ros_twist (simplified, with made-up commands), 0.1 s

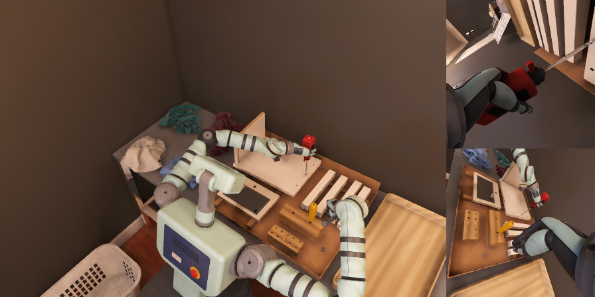R 400 -343 301, 0 0 -100, 70 71 0, 0, tips 10 34 104, 17 41 105, 4 42 105. L 738 -70 235, 95 -1 -31, 1 100 -2, 17, tips 7 -17 107, 18 -51 100, 3 -41 98. Base. Camera -337 -603 1373, 50 52 -69, 65 -75 -9

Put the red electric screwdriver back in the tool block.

right_twist: {linear: {x: 0.007, y: 0.000, z: -0.003}, angular: {x: 0.00, y: 0.00, z: 0.00}}
right_gripper: {position: 0.000}
right_thumb: {thumb_x: 0.000, thumb_y: 0.000, thumb_z: 0.000}
right_index: {index_x: 0.000, index_y: 0.000, index_z: 0.000}
right_middle: {middle_x: 0.000, middle_y: 0.000, middle_z: 0.000}
left_twist: {linear: {x: 0.004, y: -0.008, z: 0.079}, angular: {x: 0.00, y: 0.00, z: 0.00}}
left_gripper: {position: 0.002}
left_thumb: {thumb_x: 0.000, thumb_y: 0.000, thumb_z: 0.000}
left_index: {index_x: 0.000, index_y: 0.000, index_z: 0.000}
left_middle: {middle_x: 0.000, middle_y: 0.000, middle_z: 0.000}
cmd_vel: {linear: {x: 0.000, y: 0.000}, angular: {z: 0.00}}
